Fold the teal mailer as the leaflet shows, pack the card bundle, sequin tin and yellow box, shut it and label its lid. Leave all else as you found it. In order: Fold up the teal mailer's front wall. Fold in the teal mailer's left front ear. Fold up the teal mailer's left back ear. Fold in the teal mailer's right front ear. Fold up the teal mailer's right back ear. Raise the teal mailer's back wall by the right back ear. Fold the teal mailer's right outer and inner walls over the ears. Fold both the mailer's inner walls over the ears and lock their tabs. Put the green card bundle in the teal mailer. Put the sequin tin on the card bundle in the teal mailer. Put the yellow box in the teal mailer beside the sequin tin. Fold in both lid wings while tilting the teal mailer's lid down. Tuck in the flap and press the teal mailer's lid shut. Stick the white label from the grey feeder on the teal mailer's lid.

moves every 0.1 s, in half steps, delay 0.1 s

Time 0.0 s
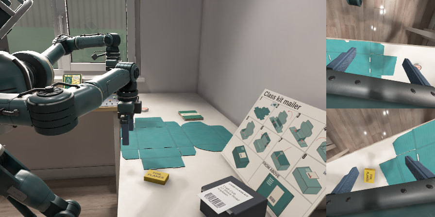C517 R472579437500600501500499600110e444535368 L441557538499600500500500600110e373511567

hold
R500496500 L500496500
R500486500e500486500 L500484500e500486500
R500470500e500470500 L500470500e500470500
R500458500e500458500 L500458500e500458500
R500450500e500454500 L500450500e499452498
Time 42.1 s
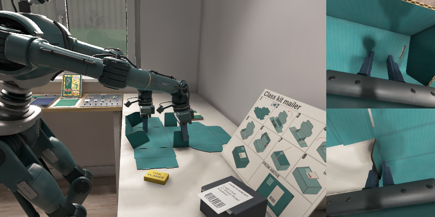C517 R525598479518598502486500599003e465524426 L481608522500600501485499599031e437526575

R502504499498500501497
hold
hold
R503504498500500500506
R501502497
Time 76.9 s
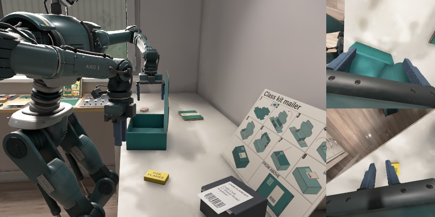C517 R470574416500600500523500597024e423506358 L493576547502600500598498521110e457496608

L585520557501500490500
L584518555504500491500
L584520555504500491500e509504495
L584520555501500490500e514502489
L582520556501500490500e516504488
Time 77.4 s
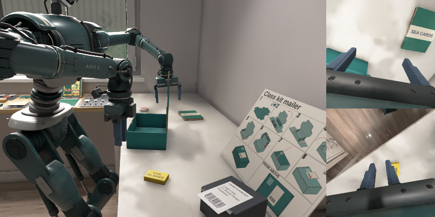C517 R470574416500600500523500597024e423506358 L514581562510600502597490520110e458498608

L582520556503500489500
L583520553503500489500
L583522553501500490500
L577520552501500490500
L546512531
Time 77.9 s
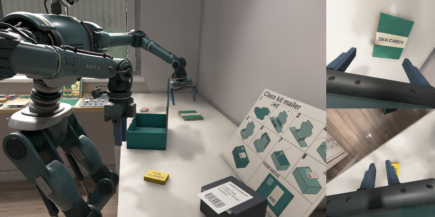C517 R470574416500600500523500597024e423506358 L536587578519598503596481520110e465502603

L517502509
hold
hold
L498532504500498500500
L498562508e513518490
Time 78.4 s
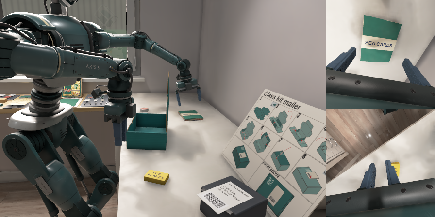C517 R470574416500600500523500597024e423506358 L540588580521598504596479520110e466504602

L498568508500498500500
L500558504
L505544504
L510530501500500500500
L513518502500500504500
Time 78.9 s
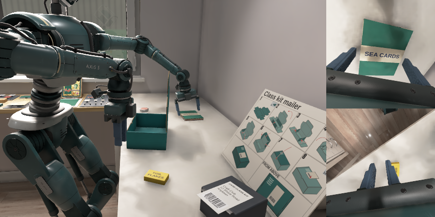C517 R470574416500600500523500597024e423506358 L540603582520598504596479521110e469510598

L514510503498500508500
L512512505497500514500
L509514504497500518500
L507516503498500520500
L505516501497500518500
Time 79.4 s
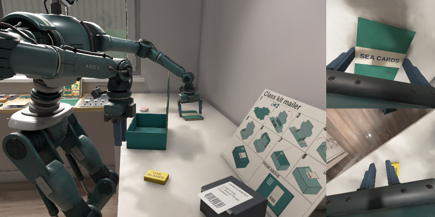C517 R470574416500600500523500597024e423506358 L543606583507600502597493522110e475516590

L504512500497500511500
hold
hold
hold
L500502500500500500492
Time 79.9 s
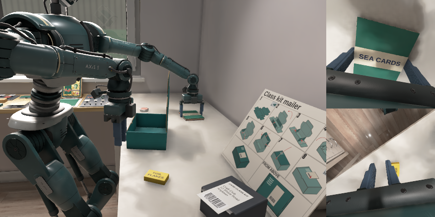C517 R470574416501600500523500597024e423506358 L543608583500600500598500522110e477518586

L498498501
hold
hold
hold
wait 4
L500498500
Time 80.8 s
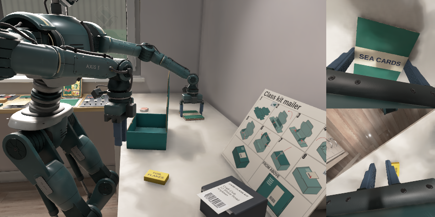C517 R470574416500600500523500597024e423506358 L543607583500600500598500522108e477518586

hold
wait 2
L500464500
L500434500
L501440502e494462517
L500468500e495476508
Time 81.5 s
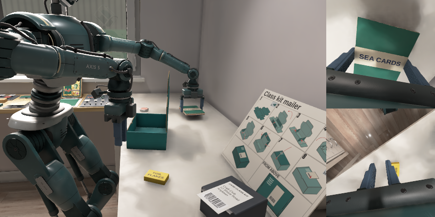C517 R470574416500600500523500597024e423506358 L543597583500600500598500522108e476512590

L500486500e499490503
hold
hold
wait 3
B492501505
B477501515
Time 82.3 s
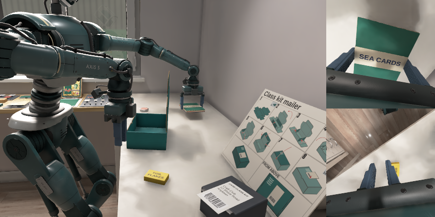C517 R470574416500600500523500597024e423506359 L543596583500600500598500522108e474510591

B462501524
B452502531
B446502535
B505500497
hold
